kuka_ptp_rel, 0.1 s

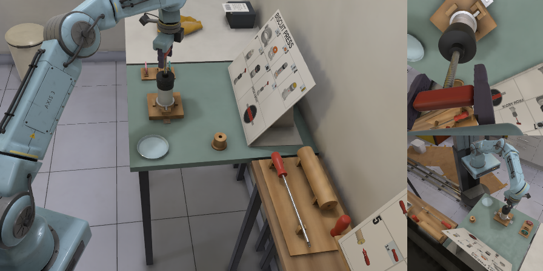R joints -1 55 -37 50 0 98 37, 713 -141 1013, 0 0 -100, 100 -5 0, 57. Torso joints 505. Base. Camera -205 -443 1690, 67 11 -74, 26 -96 8

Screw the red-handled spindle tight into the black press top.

PTP_REL {A1 -0.68, A2 0.30, A3 -2.91, A4 0.90, A5 2.25, A6 0.18, A7 10.43}
GRIP(47.1)
